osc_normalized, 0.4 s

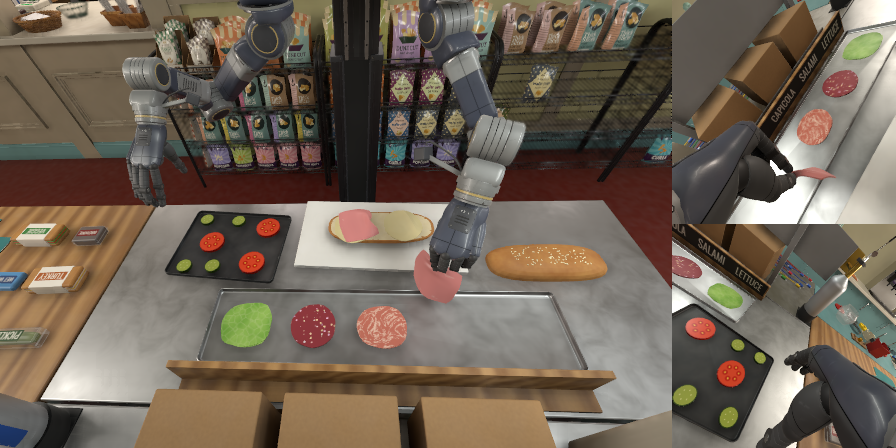R 400 -434 156, 0 0 -100, 100 -9 0, 96, tips 15 -12 123, 21 106 124, 4 106 125, -13 107 122, -28 104 102. L 596 154 121, -1 1 -100, -89 46 2, 0, tips 15 -37 125, 17 -51 125, 6 -45 63, -10 -43 56, -22 -42 51. Base. Camera 941 6 617, -67 -7 -74, -5 100 -5

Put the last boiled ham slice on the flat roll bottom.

[0.000, 0.000, 0.000, 0.000, 0.000, 0.000, -1.00, 0.000, 0.000, 0.000, 0.000, 0.000, 0.000, 0.000, 0.000, 0.000, 0.000, 0.000, 0.000, 0.000, 0.000, 0.000, -0.181, -0.120, 0.015, -0.009, -0.005, -0.235, 1.00, 0.000, 0.000, 0.000, 0.000, 0.000, 0.000, 0.000, 0.000, 0.000, 0.000, 0.000, 0.000, 0.000, 0.000, 0.000, 0.000, 0.000, 0.000]
